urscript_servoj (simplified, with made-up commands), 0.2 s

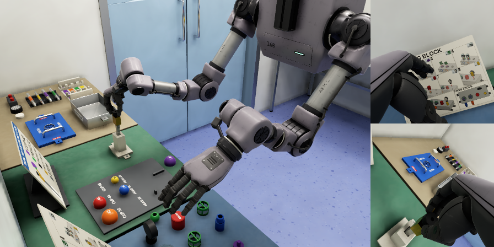R joints 26 8 86 -27 -96 60, 551 -421 195, 0 0 -100, 35 -94 0, 23, tips 14 28 124, 22 65 126, 5 67 125, -11 40 58, -27 39 53. L joints 27 -6 102 0 -73 13, 646 209 286, 31 -24 -92, -95 -17 -28, 96, tips 15 12 123, 26 -105 124, 5 -106 125, -16 -106 122, -40 -102 103. Torso joints 588. Base. Camera 964 691 819, -48 -71 -51, -82 57 -1
right: servoj([0.4545, 0.1384, 1.5064, -0.4655, -1.6770, 1.0525])
right: rq_move(194)
right: set_thumb([0.014, 0.028, 0.124])
right: set_index([0.022, 0.065, 0.126])
right: set_middle([0.005, 0.067, 0.125])
right: set_ring([-0.011, 0.040, 0.058])
right: set_little([-0.027, 0.039, 0.053])
left: servoj([0.4671, -0.1023, 1.7767, 0.0043, -1.2800, 0.2353])
left: rq_move(0)
left: set_thumb([0.015, 0.012, 0.123])
left: set_index([0.026, -0.105, 0.124])
left: set_middle([0.005, -0.106, 0.125])
left: set_ring([-0.016, -0.106, 0.122])
left: set_little([-0.040, -0.102, 0.103])
set_torso([0.588])
set_base([0.000, 0.000, 0.0000])

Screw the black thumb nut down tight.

right: servoj([0.3726, 0.2081, 1.6402, -0.2729, -1.5701, 0.7803])
right: rq_move(190)
right: set_thumb([0.014, 0.027, 0.124])
right: set_index([0.022, 0.066, 0.126])
right: set_middle([0.005, 0.068, 0.125])
right: set_ring([-0.011, 0.041, 0.058])
set_base([0.000, 0.000, -0.0001])
